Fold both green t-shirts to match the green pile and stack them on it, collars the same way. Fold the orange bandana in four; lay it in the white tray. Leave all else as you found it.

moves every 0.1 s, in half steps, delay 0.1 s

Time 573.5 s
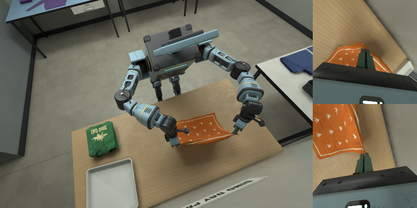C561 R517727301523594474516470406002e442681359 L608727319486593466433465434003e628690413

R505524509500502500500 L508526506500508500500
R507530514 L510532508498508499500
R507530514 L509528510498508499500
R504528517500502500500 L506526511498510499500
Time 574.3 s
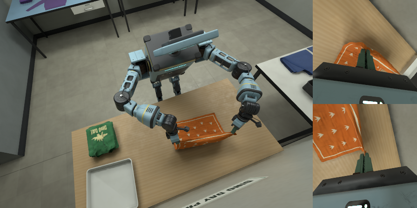C561 R519738309522593472513469406002e438684359 L610737325483592466424466445003e635696419

R491510548 L493512547495512496500
R490510554497500501500 L489510558495512496500
R488512560e473490508 L487510564495514496500
R488516560498500499500 L487514562495516496500
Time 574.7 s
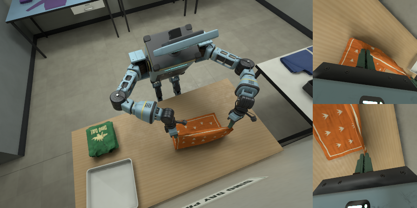C561 R517740321522593470513467407002e432684361 L608740337483592463417467454003e644699430

R489518558498500499500 L488518560494516498500
R488524556 L490524556494514498500
R490530554498500499500 L490530554495514496500e525506545
R492536551 L489534552495516496500
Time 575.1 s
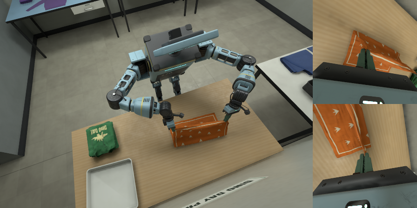C561 R514745333523592469513465407002e426685362 L606745349482590461412467465003e650701440

R491540548497502501500 L491536548495516496500
R490542546497502501500 L492542544495514496500
R494540541 L494540541494514498500
R494540534498500499500 L494540536494512498500
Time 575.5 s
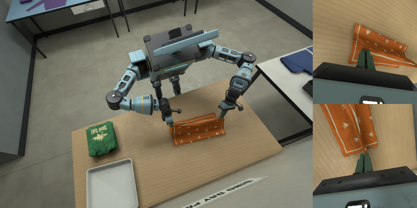C561 R513754343523592467513464408002e425689362 L604754359480589460408469477003e654704449

R494538530496500500500 L494538530494510498500
R496536526e503514497 L496538526494508498500
R496536524497500503500e509512495 L496536524496506498500
R496534520497502503500e509514495 L496534520496506500500
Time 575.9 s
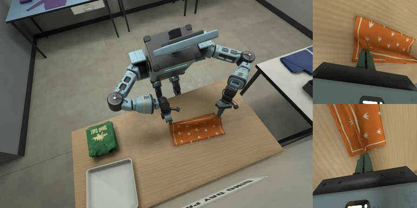C561 R511763350522591464513461409002e425693362 L603763366479588457406470484003e655708455

R498532516496502500500 L498532516496506500500
R498532514496500500500 L498532516496504498500
R496530514497500501500 L496530514496504498500
R497528512497500501500 L498528510496504498500
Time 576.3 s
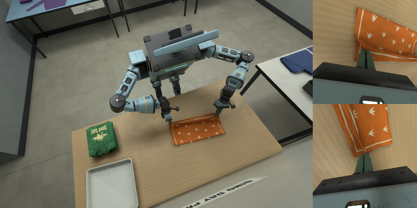C561 R511769353521590462513459410002e427697361 L602769369478587455405470488003e656710458

R498526510 L498526510496504498500
R500516506 L500514506
hold
hold
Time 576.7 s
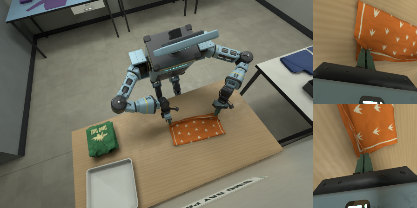C561 R511773354521590461513458410002e428700361 L602772370478586454405470490003e656712460

hold
hold
hold
R501498498
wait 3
R501492492 L500492494e499492493
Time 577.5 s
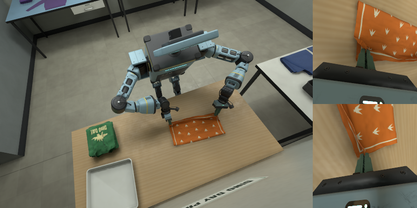C561 R511772354521590461513458410002e428699361 L602772370478586454405470490003e656712460

R503484482 L501484487e497488486
R504480476502500501500 L503482482503498499500
R503480473502498501500 L504480480
R505474467 L504474476503498499500
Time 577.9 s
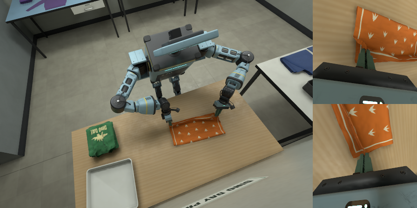C561 R512768348521590462514459410002e427696361 L603768366479587455405471489003e656709456

R506470466502498501500 L505470472
R508466460 L505466467503498499500
R509462456502498501500e504472500 L506464464503496499500
R509460452502496501500e504472500 L509460458503496497500
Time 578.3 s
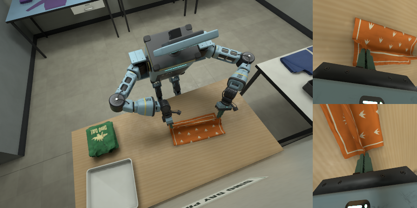C561 R513760339521591464516461409002e427692361 L604760358480588456405472486003e654707451

R511456446503496499500e506472500 L508458454503498497500
R510454444504498500500e509476499 L509456452504498500500
R513452443 L511452448503498499500
R511458446502498501500 L510460450503498497500
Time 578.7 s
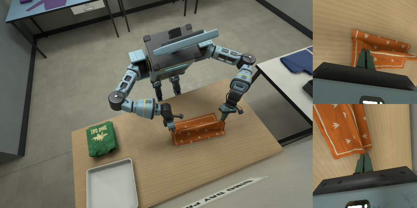C561 R515752329521592467517463409002e430687361 L606752349482589459405473484003e651703442

R511454446 L511454448
R511460448502500501500 L512458451503500499500
R509462452 L511462453503500499500
R509466458 L509468456502500496500
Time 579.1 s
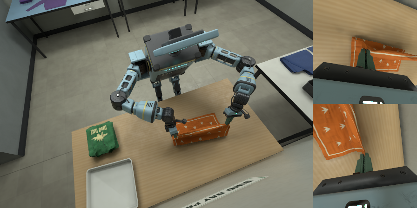C561 R518742317521593469518465408002e434684360 L608742338483590460405474484003e646700432

R509470463500500500500 L509472463
R509474467 L507474466501500498500
R507478473 L508478471
R505482476500500500500 L507482473
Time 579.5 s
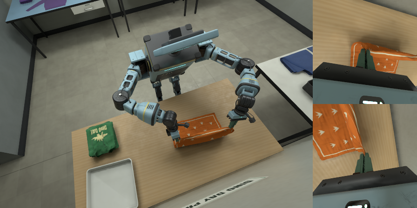C561 R520736309521593469518465408002e438682359 L610736330484591461404476484003e641697426

R505484478 L505484476501500498500
R504490486 L504490486
R502496496500500500500
hold
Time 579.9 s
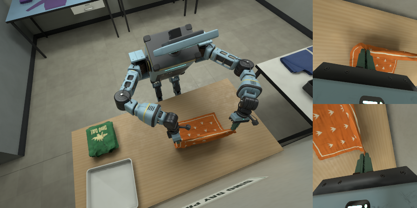C561 R520734307521593469518466408002e440682359 L611735327484591462404477484003e638696423

hold
L500500500
hold
hold
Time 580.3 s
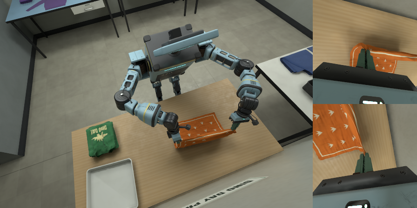C561 R520734307521593469518466408002e440682359 L611735327484591462404477484003e638696423

hold
hold
hold
R498504506 L498504506
R496510514 L496510514499500502500
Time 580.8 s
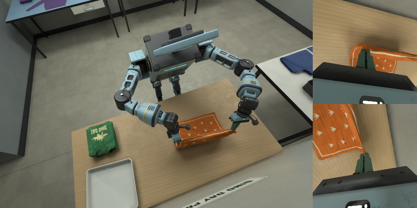C561 R520735308521593469518466408002e440682359 L611735328484591462404477484003e639696423

R496516520 L496516520
R495518524 L495518524
R492524529e484500502 L494522530
R492528536498500499500 L492528536497500501500e524510531
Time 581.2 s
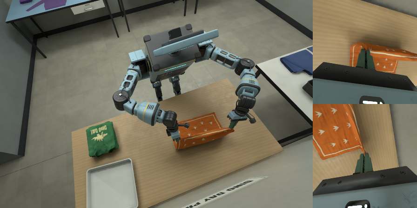C561 R519739313521593469518465408002e437683359 L610739333484591461404476484003e642698428

R492534540 L492534540e526510537
R491538544 L491536544497500503500
R491542544498500499500 L491542544
R489540541 L491540542497500501500
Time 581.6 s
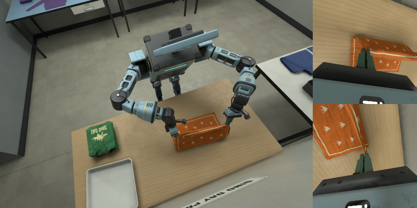C561 R517747322521592467518464409002e432685360 L608747342483590459405474484003e648701436

R490540539498500499500 L492538540497500501500
R492536536 L492536536497500501500
R495530528497502501500 L493530527
R495524522 L495526522
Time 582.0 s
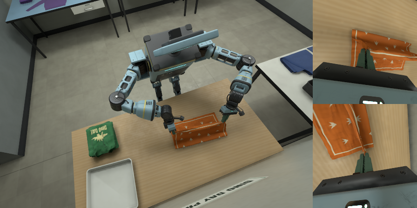C561 R515755330521591465517462409002e429688361 L606755350482589457405473484003e651705442

R496520516498500499500 L498520516
R497516512 L497514512497500501500
R500508506 L497506507
hold
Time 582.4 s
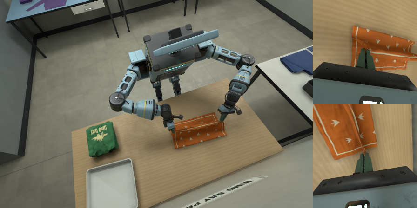C561 R515758332522591465517461409002e429690361 L605758353482588456405473485003e652706445

R500500500
hold
hold
R497500507 L499502508
R495502517498500499500 L498504516
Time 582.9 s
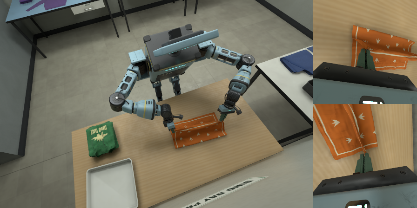C561 R514758333522591465517461409002e428690361 L605758353482588456405473485003e652706446

R494506526e492496503 L496506524497500501500
R494510530496500500500 L494510530495500502500
R494516536 L491516537494502504500
R489524541496500500500 L491522542494502504500
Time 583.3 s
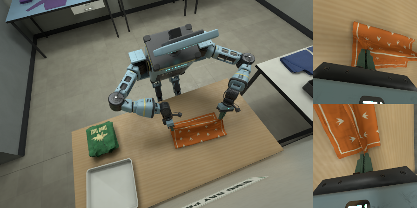C561 R513759338522590463517459410002e427691361 L604760359481587454405471485003e654707452

R489532541493502501500 L492532540494500504500
R490542539492502503500 L491540537492500503500
R494544534492502503500 L493544534492500503500
R494544530493502501500 L494544530493500501500e506512528
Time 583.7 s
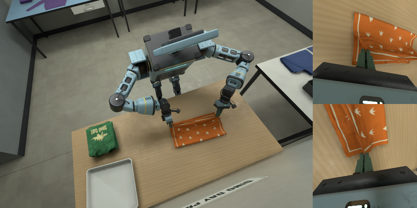C561 R511767347520589458517455412002e428696361 L602767367478584450406468487003e656711460

R495538522493500501500e512522496 L496538524493500501500e504508521
R495532517495500502500e510516496 L494530519496500500500
R497522512496500500500e512514498 L496522514498498499500
R498518510497500501500 L497518507498500499500
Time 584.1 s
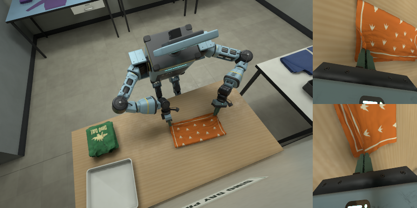C561 R510775352519587454517451414002e430701360 L601775372478581446406467488003e657713464

L498510504
hold
R500500500
hold
L500500500
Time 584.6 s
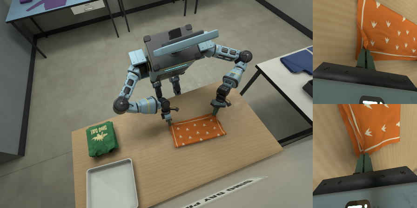C561 R510777353519587454517451415002e431701360 L601777373478581446406467489003e657713464

R499504502502502501500 L501504503508500501500
R498508504505502504500 L500508506518502503500
R500510506507500505500 L500508506522504505500
R500510506507500505500 L500508506522504505500
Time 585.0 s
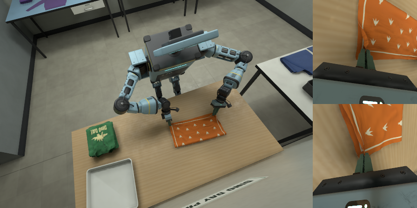C561 R510778353516588456518454413002e432702360 L601778374476586455407467486003e656713461

R499510508507500505500 L500508506522504505500
R498508506507500503500 L500508506522504505500
R498506504504500502500
L500500500504502500500
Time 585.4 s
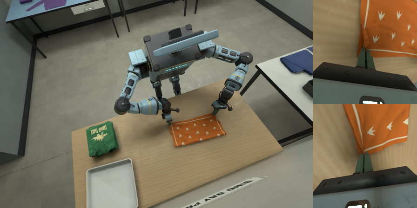C561 R510780355514591460519458411002e432702359 L601779375472591468407466484003e655712457

hold
L500500500500500500500
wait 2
R500498500504500502510 L500500500503500499507
R499498502508500501518 L502500501508500497517
